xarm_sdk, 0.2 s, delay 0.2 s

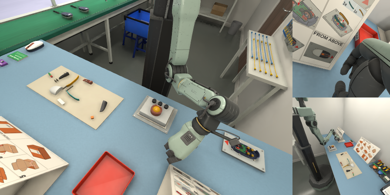R 572 30 64, -16 3 -99, 63 -77 -13, 7, tips 22 38 129, 24 75 131, 8 53 90, -13 49 80. Base. Camera 766 -152 621, -64 6 -76, -4 99 11
arm.set_servo_cartesian([572.2, 30.4, 64.3, -172.6, 6.1, 40.2])
arm.set_gripper_position(50)
arm.move_thumb(21.9, 37.7, 129.2)
arm.move_index(23.9, 74.6, 131.0)
arm.move_middle(7.8, 52.5, 89.7)
arm.move_ring(-13.3, 48.5, 79.6)
base.move(0.0, 0.0, 0.0)

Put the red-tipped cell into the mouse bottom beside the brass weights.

arm.set_servo_cartesian([558.7, -79.2, 64.0, -172.1, 6.2, 41.0])
arm.move_thumb(22.0, 37.6, 129.1)
arm.move_index(23.8, 74.7, 131.0)
arm.move_middle(7.7, 52.5, 89.9)
arm.move_ring(-13.4, 48.5, 79.1)
base.move(0.3, 0.0, 0.0)
